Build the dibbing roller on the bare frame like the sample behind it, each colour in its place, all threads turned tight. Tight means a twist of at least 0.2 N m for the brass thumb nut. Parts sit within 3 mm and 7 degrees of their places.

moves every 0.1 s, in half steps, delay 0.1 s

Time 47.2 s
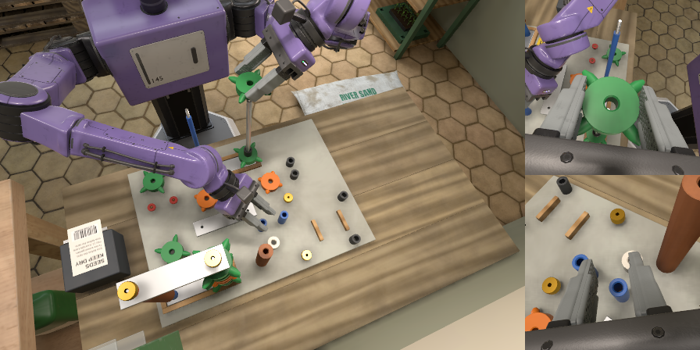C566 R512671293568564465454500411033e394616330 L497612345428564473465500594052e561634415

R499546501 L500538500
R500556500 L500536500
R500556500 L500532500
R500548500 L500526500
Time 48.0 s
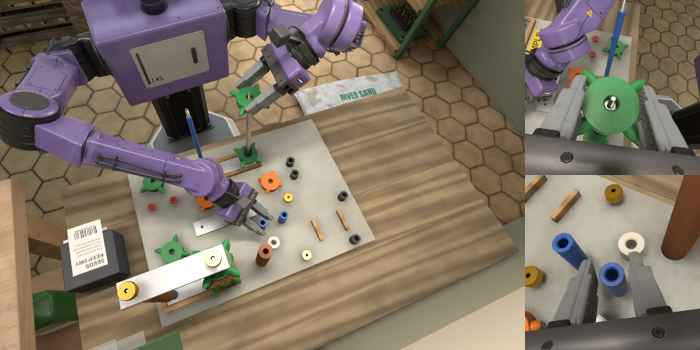C566 R512684294568564465454500411033e396621328 L497623345428564473465500594052e563640419

L501594501
L501614501
L500626500
L500632500
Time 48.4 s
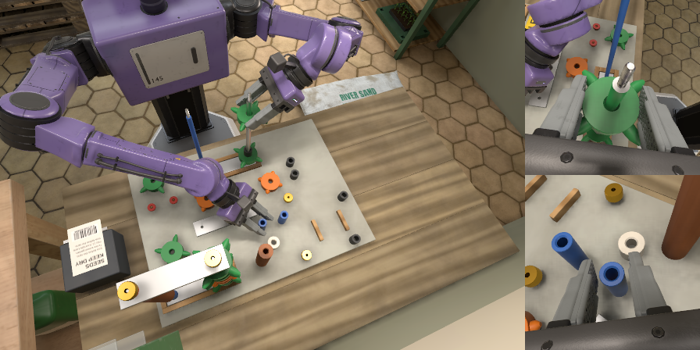C566 R512684294568564465454500411033e397621328 L497639345428564473465500594052e566647423

L500634500e508552541
Re503494503 L500626503e507548537
L500614503
L499594501
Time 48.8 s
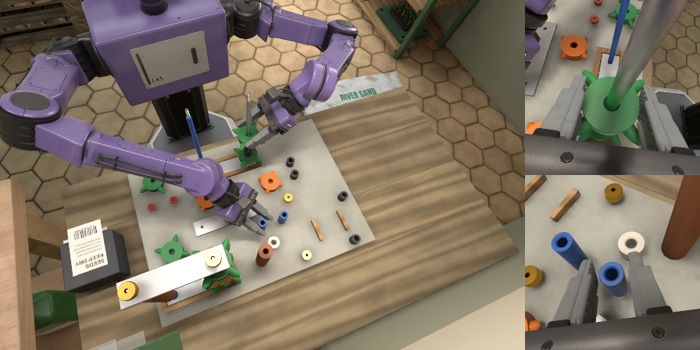C566 R512684293568564465454500411033e397621328 L497661345428564473465500594052e567655430

L500574500
L500550500
L500530500
hold
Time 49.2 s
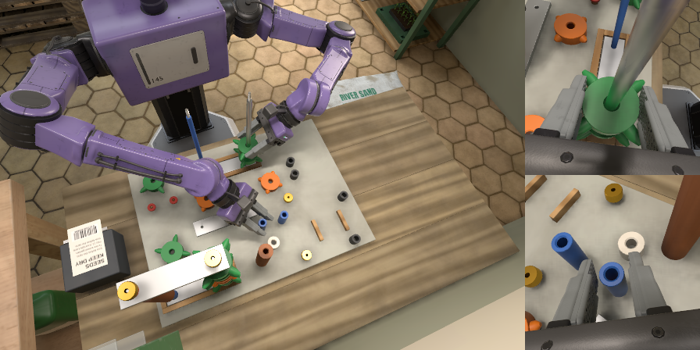C566 R512684293568564465454500411033e397621328 L497673345428564473465500594052e567659434

hold
hold
R500500500500500500467 L500500500500500500512
L501498499
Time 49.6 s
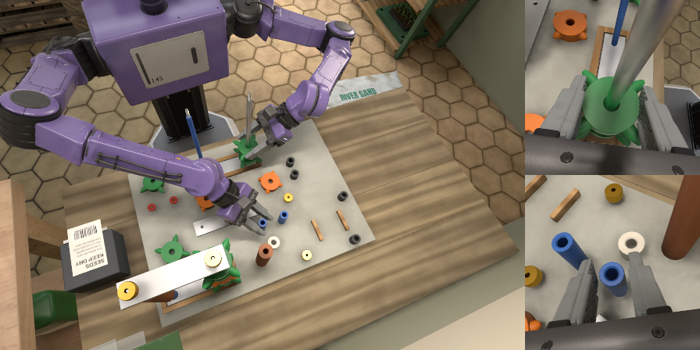C566 R512684293568564465454500411033e397621328 L497674345428564473465500594052e567660434

L507490502
R500498500 L517478506500498500500
R500488500 L536456510500494500500
R499472501 L555438509500486500500
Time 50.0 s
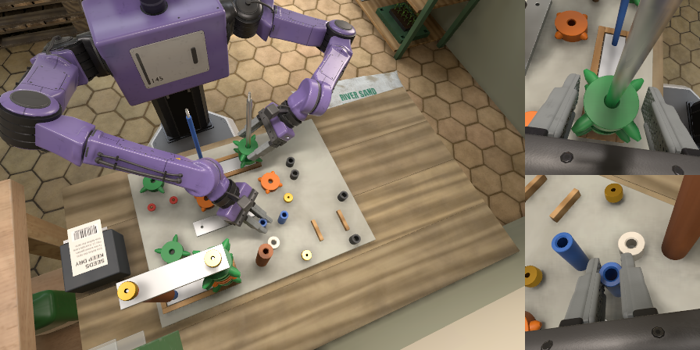C566 R512684293568564465454500411020e397621328 L498672345428564473465500594064e567659435

R496442504500498500500 L571432506500474500500
R493414510500496500500 L578436499500464500500
R482390519500490500500 L577446494500456500500
R472380531500484500500 L575452490500452500500
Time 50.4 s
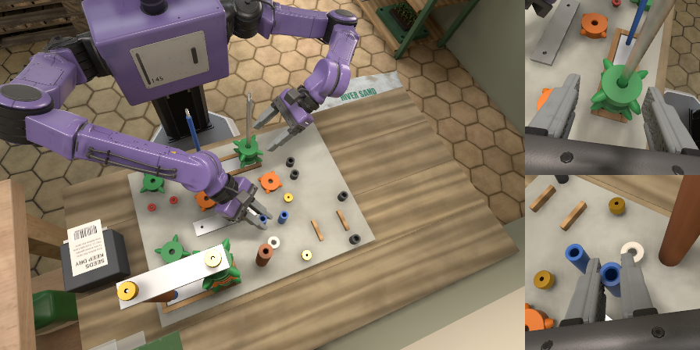C566 R511675294568564466455500411020e395618329 L510661346433564462451500587064e568655441

R460376542500480500500 L571462489500452500500
R454376551500476500500 L567466487499452499500
R451378553500474500500 L563476485499452499500
R448380556500472500500 L557484485500452500500
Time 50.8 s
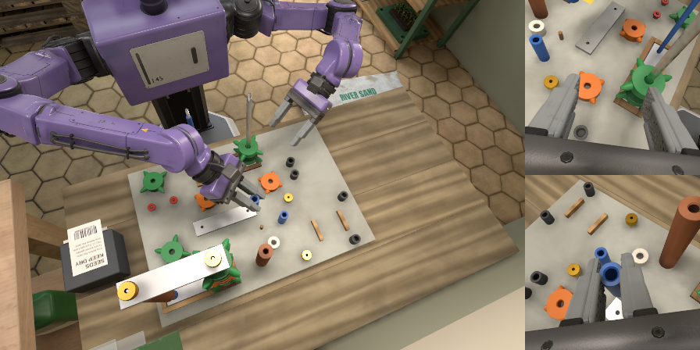C566 R505654301572564473465500406020e385612331 L521655344446564446429500570064e568652449

R447382557500472500500 L549494482500452500500
R447382560500470500500 L543504482500450500500
R447382560501470501500 L536514480500450500500
R445382559501470501500 L530522480500450500500
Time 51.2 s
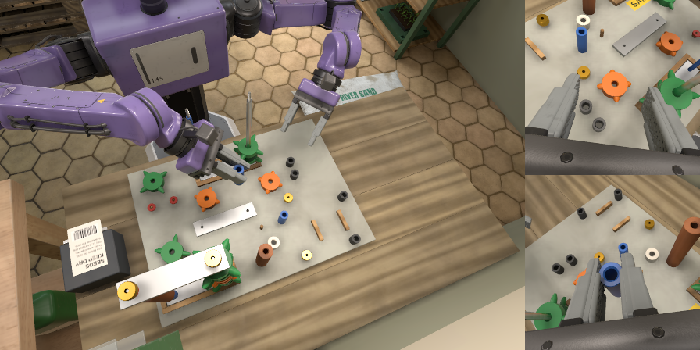C566 R496634310575564485481500402020e374610333 L530654341463564433412500548064e568650454

R444384560501470501500 L523530478500452500500
R442386561500470500500 L519536477499452499500
R437392567500470500500 L514544476499452499500
R432400568500468500500 L509552478500452500500
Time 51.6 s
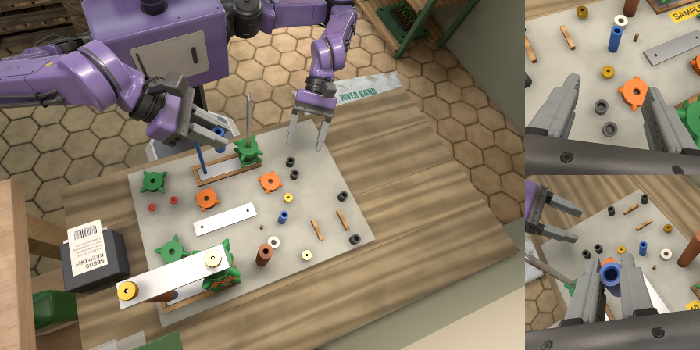C566 R487615320577564498497500400020e368608336 L534659337483564425402500522064e568650455

R432426568500470500500 L504560477500452500500
R435452563500474500500 L501564477500450500500
R447484549501480501500 L497562476500454500500
R459500535501486501500 L497558479500458500500
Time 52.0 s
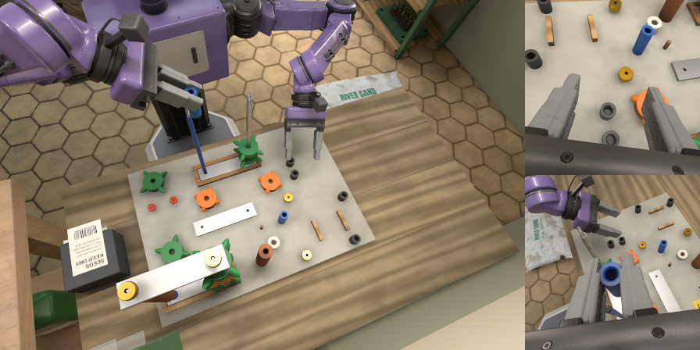C566 R476603331576564510513499401020e362608339 L535669334505564424400500494064e568652450

R477508519 L498544483500466500500
R490506510 L500532489500476500500
L500516494
hold
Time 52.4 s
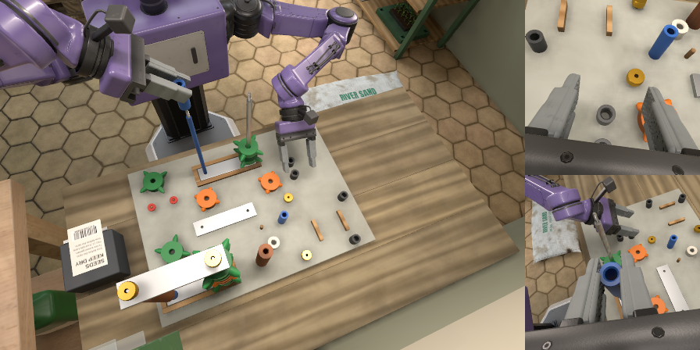C566 R472604335575564514518500402020e358609339 L534676331518564426403500476064e569654442

hold
hold
R500512500 L500506500500500500471
R500524500 L500516500
R500536500 L500532500
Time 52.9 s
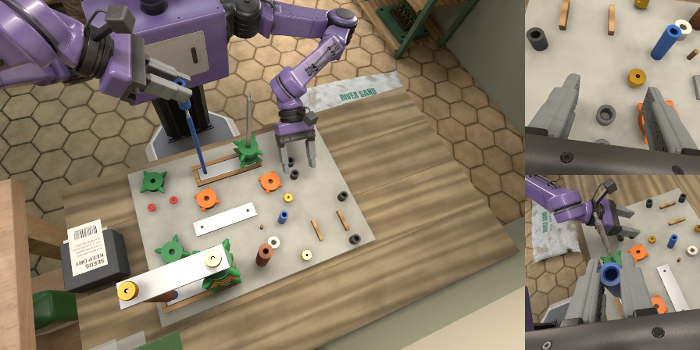C566 R472604335575565514518500402020e358609339 L534677331519564426403500475059e568655441

R500538500 L500546500
R500536500 L500556500
R500532500 L500560500
R500528500 L500550500
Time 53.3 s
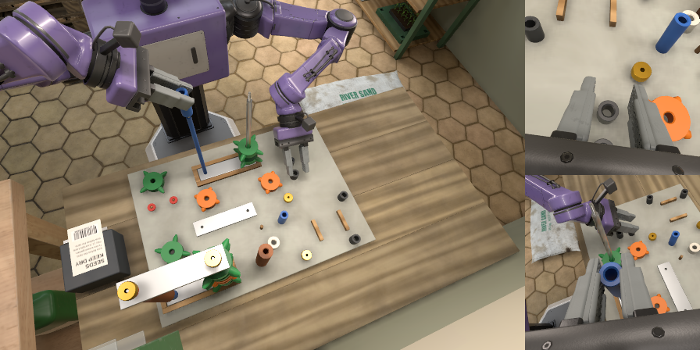C566 R472610335575564514518500402020e356612338 L534684331519564426403500475035e568656442

R500528500 L500536500
R500538500
R500554500 L499508501
R500580500e477526496
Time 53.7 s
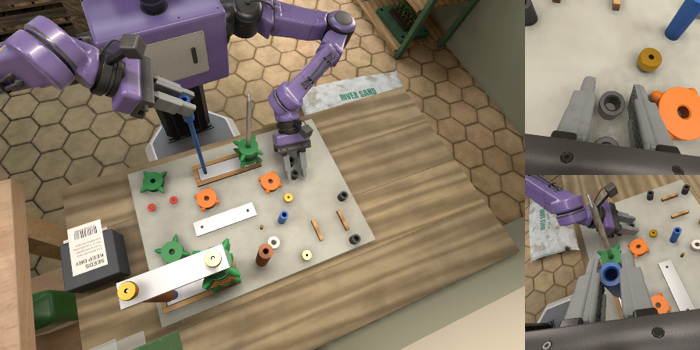C566 R472615335575564514518500402020e354614338 L534690331519564426403500475035e568658443

R500604500e473534495
R500624500e472542493
R500634500e475548491
R500640500e478548491
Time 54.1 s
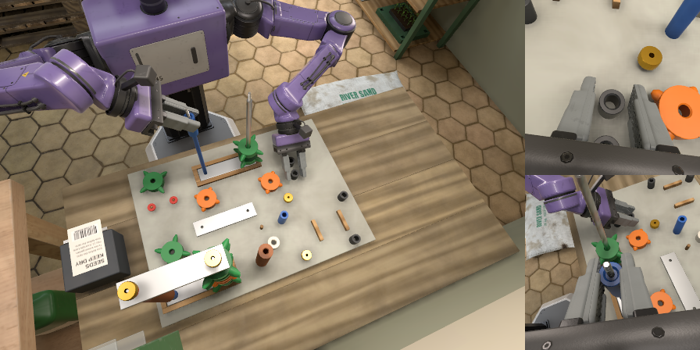C566 R472631335575564514518500402020e351619337 L534691331519564426403500475035e568658443

R501640501e482546489
R499642501e486542491
R500640503
R499634501
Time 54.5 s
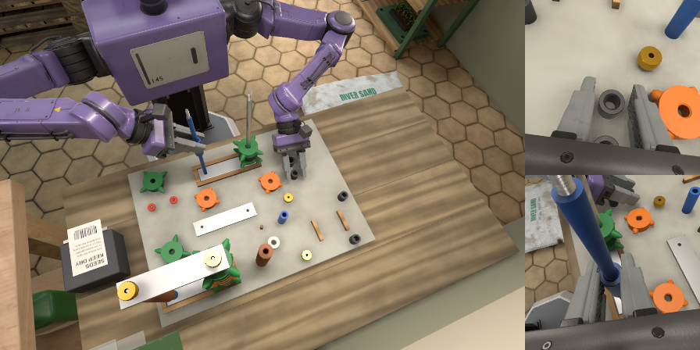C566 R472654335575564514518500402020e347627335 L534691331519564426403500475035e568658443

R499622501
R499602501500500500500
R500580500
R500552500
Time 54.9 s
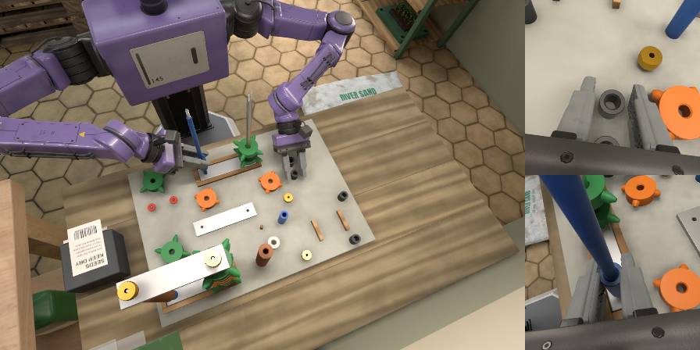C566 R472675335575564514518500402019e347633333 L534691331519564426403500475035e568658443

R500532500
R500514500
hold
hold
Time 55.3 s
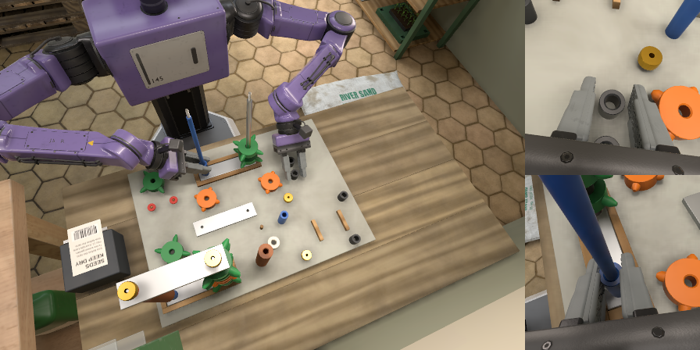C566 R472682335575564514518500402019e348635332 L534691331519564426403500475035e568658443

R500502500
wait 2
R500502500500500500540 L500500500500500500465
R500500500500500500540
R494490500500500500529
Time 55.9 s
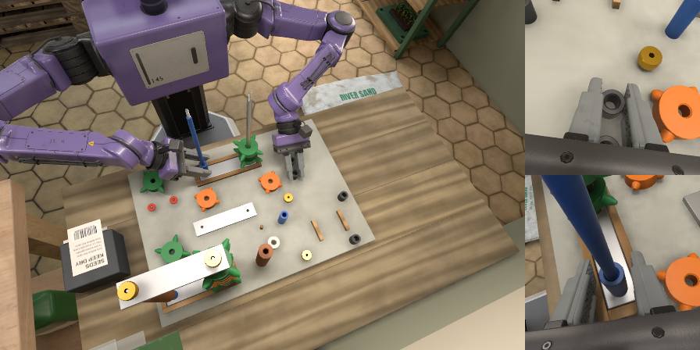C566 R472683335575564514518500402052e348635332 L534691331519564426403500475022e568658443

R485478498 L500498500
R471462492 L500488500
R460450483500496500500 L500472500
R456454464500490500500 L494444503500506500500
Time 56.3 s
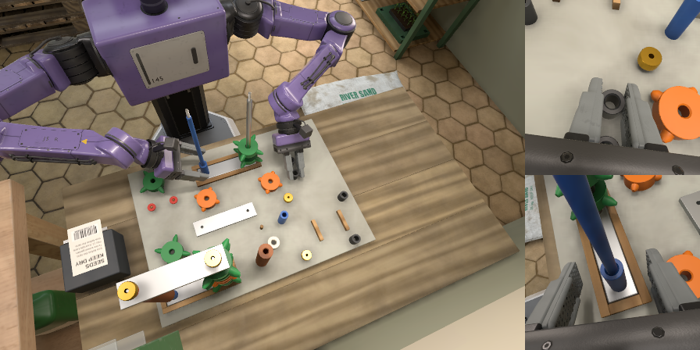C566 R469679334575564514518500402066e345635334 L534690331519564426403500475022e568658443

R461470446500484500500 L487418507500514500500e502482509
R480494428500478500500 L477394508500526500500
R503510424500474500500 L468380510500534500500
R535518432500476500500 L464372511500542500500
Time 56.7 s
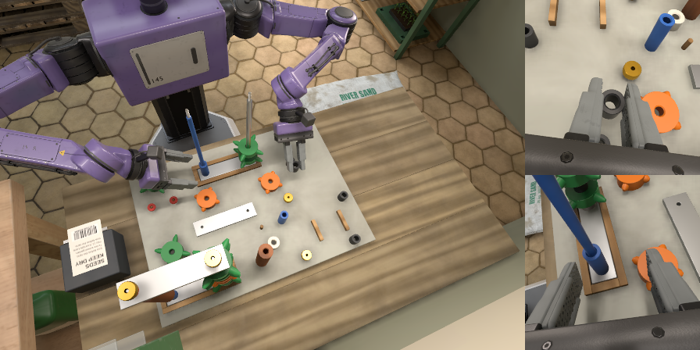C566 R463674325574564521527500404066e341637336 L532676332513564425401500483022e568655443

R557520444500480500500 L461368514500544500500
R559516464500486500500 L458368517500548500500
R548512478 L458368517500548500500
R529508490 L457370518500548500500e498472472
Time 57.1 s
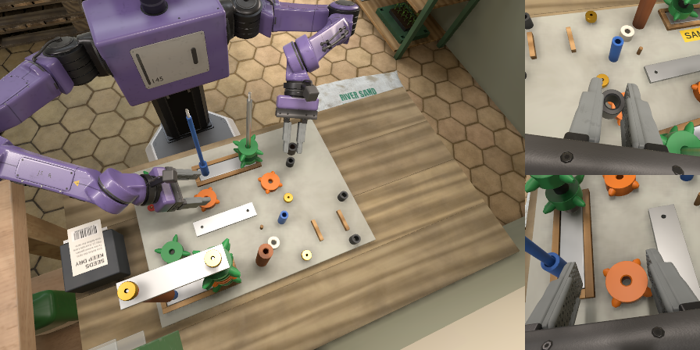C566 R472677316571564529538501408066e352638329 L526655334494565424400500508022e569649444

L454370518499548501500e496476457
L455372519499548501500
L455374519499548501500
L454378521500548500500
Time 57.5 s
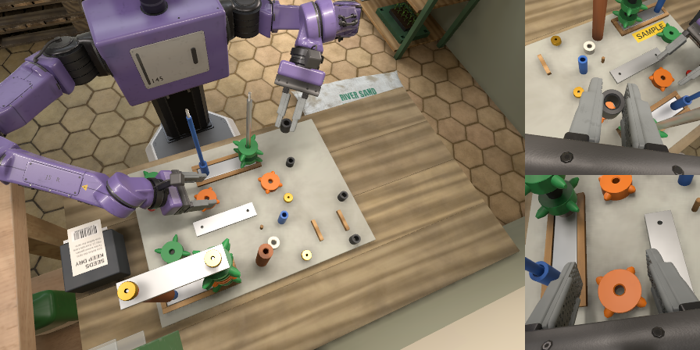C566 R474678316571564530538500408066e356638327 L518633337473564428406500535022e568645438

L450386519500548500500
L444398522500546500500
L438414522500546500500
L435442522499540501500
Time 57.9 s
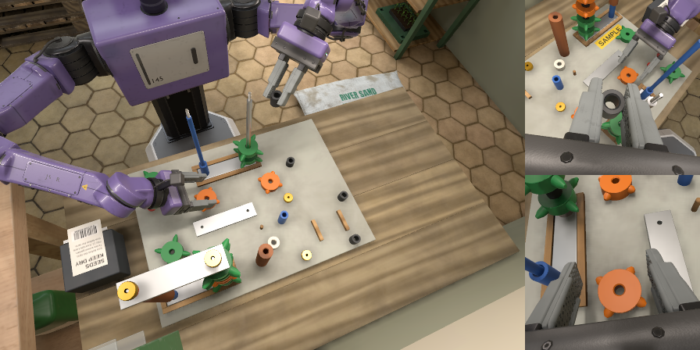C566 R474678315571564529538500408066e356638327 L510615340455565438419500559022e566637429

L433470519499536501500e486476470
L443494515499526501500e493488487
L456506511500518500500
L473508506500510500500
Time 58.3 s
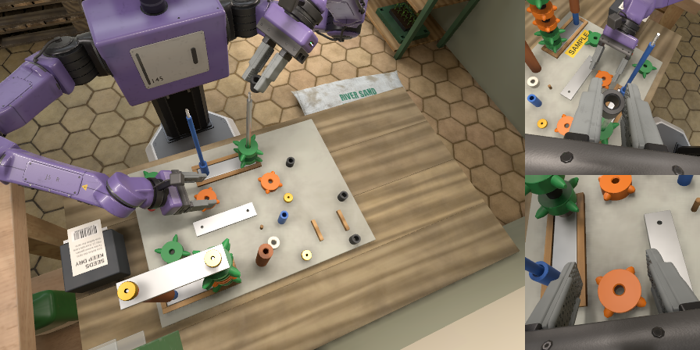C566 R474678315571564529538500408066e356638327 L500610343444564448432500574022e563633423

L487506504
hold
hold
hold
R500506500 L500512500
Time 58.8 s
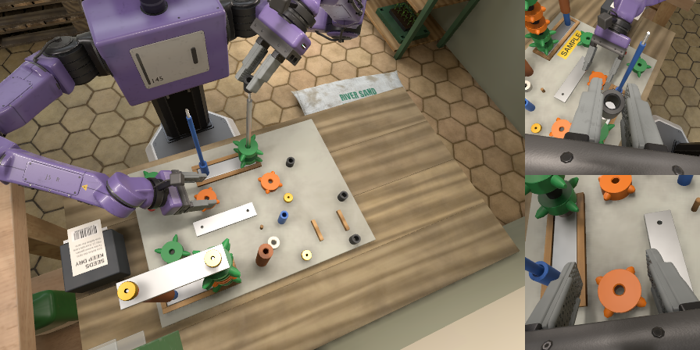C566 R474678315571564529538500408066e356638327 L497611344442564450435500576022e563633422

R500516500 L500524500
R500532500 L500536500
R500546500 L500540500
R499556501 L500538500
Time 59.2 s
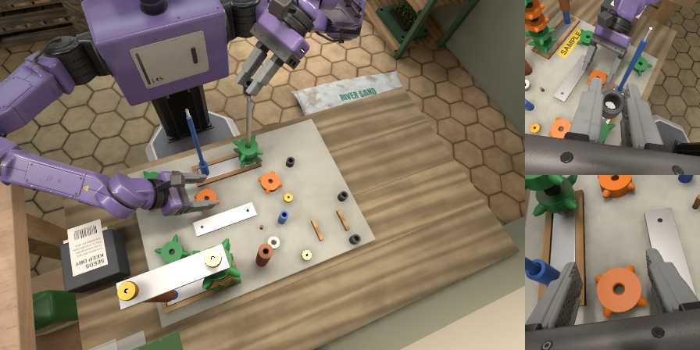C566 R474680315571564529538500408066e356639327 L497614344442564450435500576022e564634423

R499558501 L500534500
R500546500 L500528500
R500534500 L501530501
L501540501
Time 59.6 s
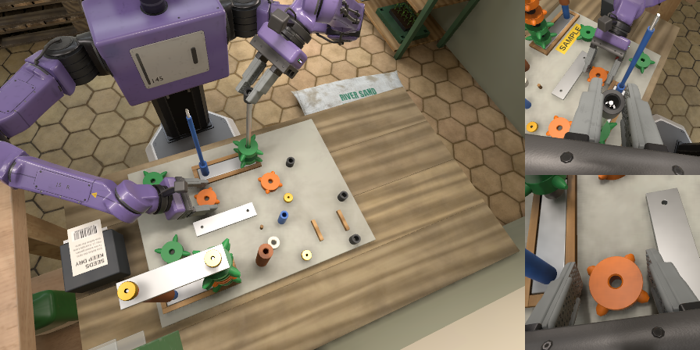C566 R474689316571564530538500408066e357642327 L497620344442564450435500576022e565637425

L500562500
L500588500
L500612500
L500632500
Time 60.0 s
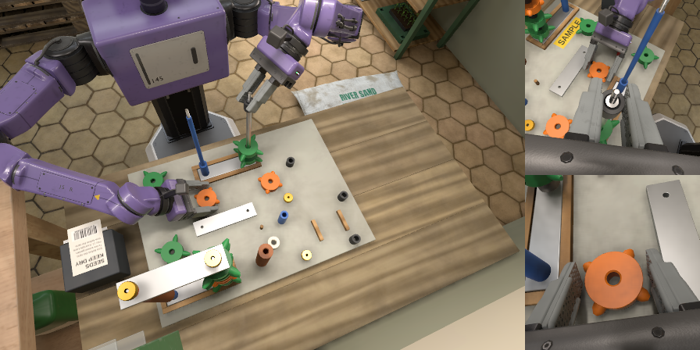C566 R474692315571564529538500408066e357643326 L497629344442564450435500576022e567642429

R500500500 L500640500
Re500502500 L501636501e505550547
L500628503
L499608501
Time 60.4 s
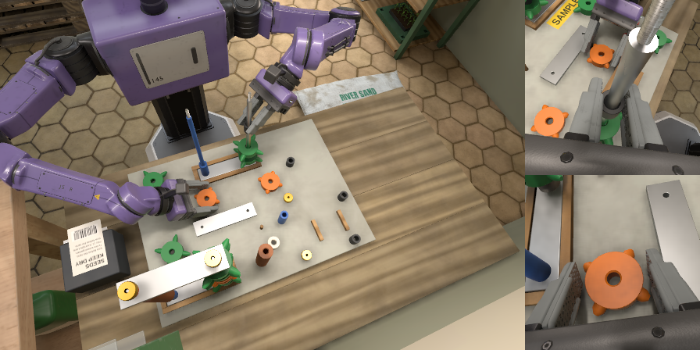C566 R474692316571564529538500408066e357643326 L497651344442564450435500576022e568650437

L499586501
L500556500
L501536501
hold
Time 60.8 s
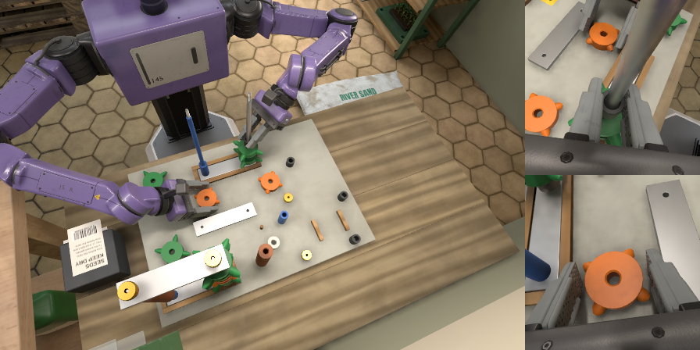C566 R474692315571564529538500408066e357643326 L497667344442564450435500576022e568654442

hold
L500502500
hold
hold
R500500500500500500460 L500502500500500500513
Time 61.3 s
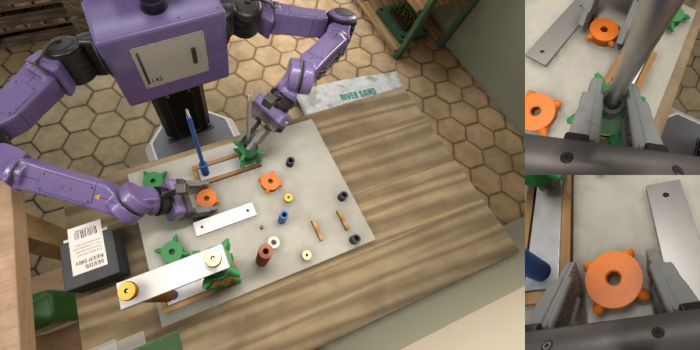C566 R474692315571564529538500408066e357643326 L497669344442564450435500576022e568655443

R500500500500500500460 L501500501
R500500500500500500460 L507490505
R500498500500500500490 L512476510
R500488500500500500490 L526458519500498500500
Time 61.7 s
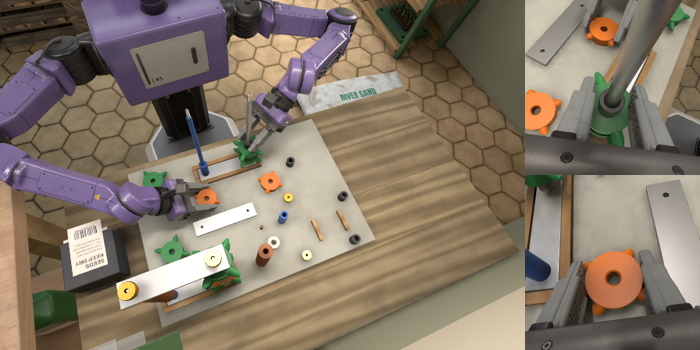C566 R474692315571564529538500408053e357643326 L498668344442564450435500576035e568655443

R499472499500500500490 L537448528500496500500
R493442495500508500500 L544458527500490500500
R488414492500516500500 L546478517500482500500
R476392486500528500500 L555498492500472500500
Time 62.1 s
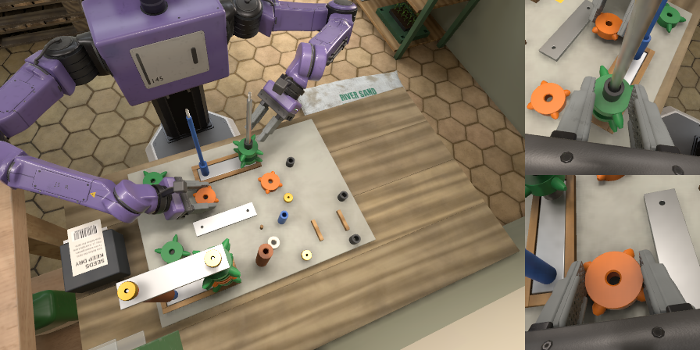C566 R474686315571564528536500407053e356642327 L504661348444564448432500573035e569652449

R468378480500538500500 L569508466500464500500
R461374476500544500500 L586510440500458500500
R460374474500546500500 L599508422500454500500
R463378477500546500500 L608504411500452500500
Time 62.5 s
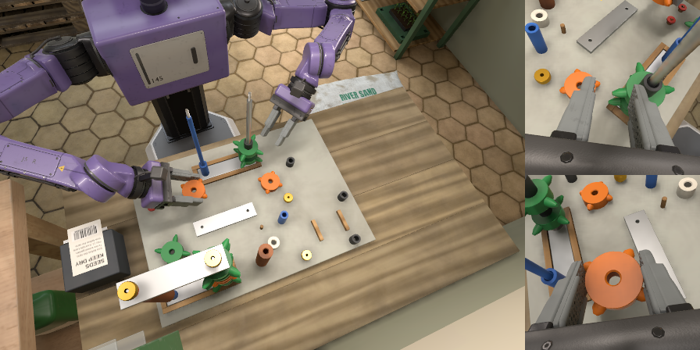C566 R468666312576564512516500401053e349634332 L516662343455564437419500558035e568651453

R468380480500548500500 L611504405500450500500e502512452
R476384486500548500500 L613502401500448500500e501512439
R486386494500548500500 L613504398500448500500e500512435
R497388503500548500500 L612510397500448500500e496508425
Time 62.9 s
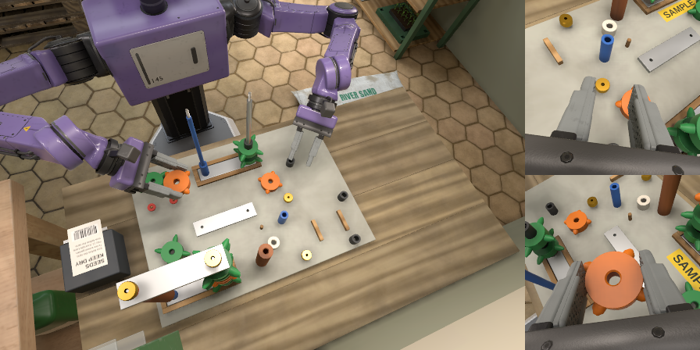C566 R463646309576564491489500401053e343627338 L534662327474564428406499533035e569652446

R507390510500548500500e519428526 L610516395500448497500
R519392521500548500500e533416530 L606522394500448497500
R531394531500548500500 L602528395499448499500
R547400541499548499500 L596536392499450499500
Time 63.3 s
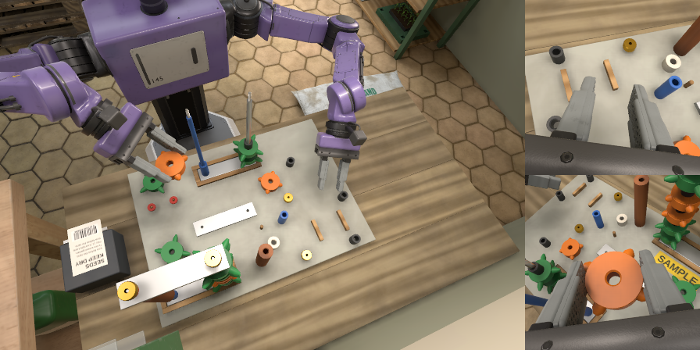C566 R464628310571565471462500407053e345616342 L552665310496565424400500505035e568653433

R557406550499550499500 L592544393499450499500
R566418556499550499500 L582550397499452499500
R568430562500548500500 L572550407499456499500
R572448566500548500500e613420554 L552540427499466499500
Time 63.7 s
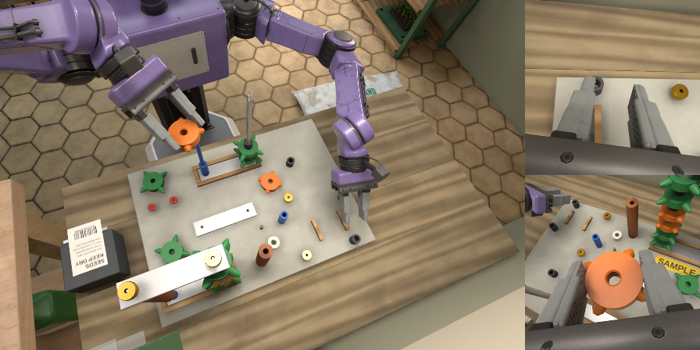C566 R474613319560565452438500422053e357599349 L567672292517565426403500478035e563654417

R577464571500548500500e621434551 L535528449499476499500
R582484574499548499500e631450548 L518516472
R585498577499546499500e635462552
R583514575499544499500e634474559
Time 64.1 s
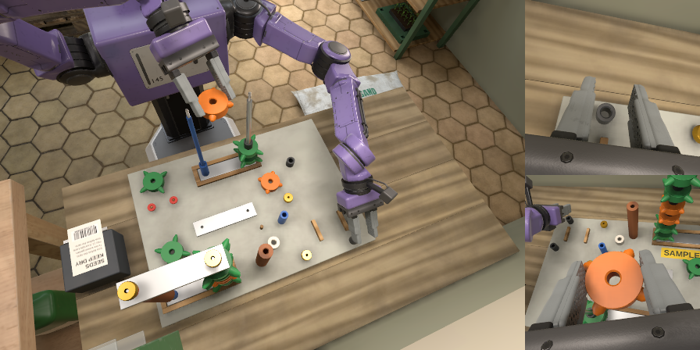C566 R486607330544565438418500442053e377587358 L573677284527564428406500465035e558655407

R577520571499540499500
R560522556500532500500
R540518540500522500500
R522510521e538504514
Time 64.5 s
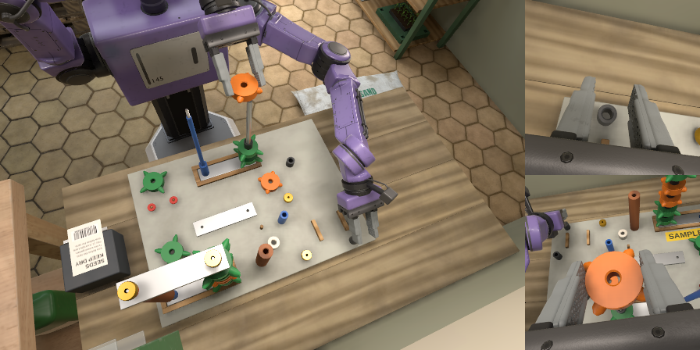C566 R499610341529564429408500462053e398584368 L573677284527564428406500465035e558655406

hold
R501500501
hold
hold
